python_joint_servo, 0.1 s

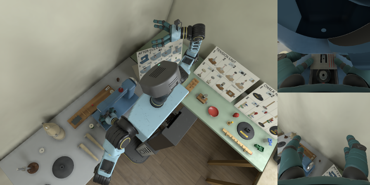R joints 13 61 65 142 -65 89 -78, 303 -266 614, 78 56 -28, 61 -79 10, 112, tips 19 -66 131, 19 66 131, -19 66 131, -19 -66 131. L joints -23 45 -54 126 127 62 -4, 308 148 72, 82 -1 -58, -1 -100 0, 41, tips 19 29 113, 19 -29 113, -19 -34 117, -19 34 117. Torso joints 806. Base. Camera -2 308 1290, 18 -35 -92, -73 -68 12
right.servo_j([0.224, 1.062, 1.141, 2.471, -1.142, 1.551, -1.370])
right.gripper.move(0.112)
right.move_thumb(0.019, -0.066, 0.131)
right.move_index(0.019, 0.066, 0.131)
right.move_middle(-0.019, 0.066, 0.131)
right.move_ring(-0.019, -0.066, 0.131)
left.servo_j([-0.405, 0.781, -0.949, 2.206, 2.209, 1.077, -0.073])
left.gripper.move(0.041)
left.move_thumb(0.019, 0.029, 0.113)
left.move_index(0.019, -0.029, 0.113)
left.move_middle(-0.019, -0.034, 0.117)
left.move_ring(-0.019, 0.034, 0.117)
torso.move(0.806)
base.move(0.000, 0.000, 0.000)

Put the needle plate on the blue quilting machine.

left.servo_j([-0.404, 0.779, -0.949, 2.198, 2.207, 1.071, -0.067])
left.move_thumb(0.019, 0.028, 0.113)
left.move_middle(-0.019, -0.017, 0.102)
left.move_ring(-0.019, 0.017, 0.102)
